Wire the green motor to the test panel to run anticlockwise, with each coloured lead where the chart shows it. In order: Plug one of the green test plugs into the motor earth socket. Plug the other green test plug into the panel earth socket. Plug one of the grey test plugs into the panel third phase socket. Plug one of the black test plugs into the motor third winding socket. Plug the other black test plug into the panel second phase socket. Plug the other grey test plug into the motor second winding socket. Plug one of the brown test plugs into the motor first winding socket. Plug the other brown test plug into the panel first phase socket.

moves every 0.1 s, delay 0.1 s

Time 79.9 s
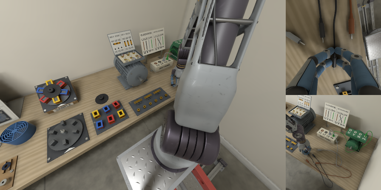C551 R559625382504600501523500403000t518496648i518511648m482515647r482489647e543483332

R500509499500500500500t500511495i500485494m500488496r500512496
Rt500514493i500481491m500483494r500516494
Rm500484494r500515494
hold
hold
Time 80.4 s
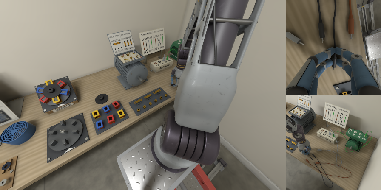C551 R559625382504600501523500403000t518498647i518510647m482514646r482491646e542483332

hold
hold
R500508500
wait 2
R500502501501500500500
R501494502503500499500
R502482507506500498500
R504471512509498498500
R506465521512495496500
